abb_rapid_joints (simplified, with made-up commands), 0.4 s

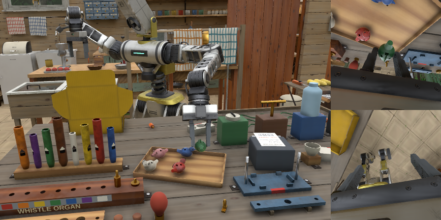R joints 144 50 -113 111 -52 97 -123, 345 -209 315, 0 0 -100, 0 -100 0, 110. L joints 100 63 -116 52 -87 56 -154, 547 617 97, 36 25 -90, -58 82 0, 37. Torso joints 378. Base. Camera 1270 1005 469, -77 -56 -30, -58 81 -2
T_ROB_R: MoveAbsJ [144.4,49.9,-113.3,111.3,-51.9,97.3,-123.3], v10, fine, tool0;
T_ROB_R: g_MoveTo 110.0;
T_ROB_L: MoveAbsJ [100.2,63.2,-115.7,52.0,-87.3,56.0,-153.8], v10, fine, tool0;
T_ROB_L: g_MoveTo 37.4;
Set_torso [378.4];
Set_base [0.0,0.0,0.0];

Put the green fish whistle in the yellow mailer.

T_ROB_L: MoveAbsJ [110.7,71.0,-116.3,74.2,-97.5,66.6,-138.7], v300, fine, tool0;
T_ROB_L: g_MoveTo 31.9;
